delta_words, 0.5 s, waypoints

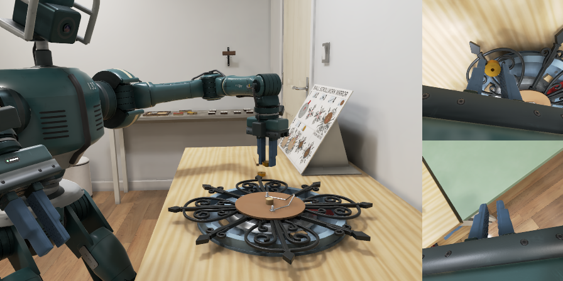R -204 202 401, 58 77 -28, -44 0 -90, 15. L 148 261 950, 0 100 0, 68 0 -74, 25. Base. Camera 1148, -1 20 98, 100 3 0

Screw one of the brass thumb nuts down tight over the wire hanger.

R right 0 tipaway 0 L left 18 down 2 near 120 ccw 21 close 24 B500500500
